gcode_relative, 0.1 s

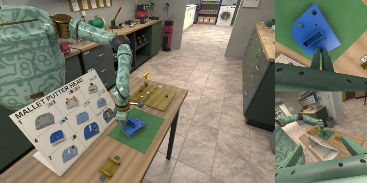R 347 -283 432, 23 94 -26, 95 -28 -14, 110. L 465 292 34, 0 2 -100, 68 -73 -1, 7. Base. Camera 939 -11 622, -64 53 -56, 65 76 -1

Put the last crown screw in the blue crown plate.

T2 G91 G1 X0.0 Y0.0 Z0.0 A0.0 B0.1 C-12.8 S6.7
